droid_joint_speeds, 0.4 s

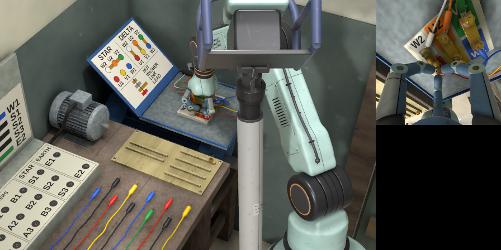R joints -7 30 88 -1 51 123, 529 63 29, 1 1 -100, -43 -90 -1, 14, tips 0 -16 132, 13 7 132, -13 7 132. Torso joints 166. Base. Camera -847 685 1344, 68 -28 -67, -37 -93 2

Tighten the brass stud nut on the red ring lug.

[0.00, 0.00, 0.01, -0.01, -0.01, -1.96, 0.89, 0.000, 0.000, 0.000, 0.000, 0.000, 0.000, 0.000, 0.002, 0.003, 0.000, 0.000, 0.000, 0.000]
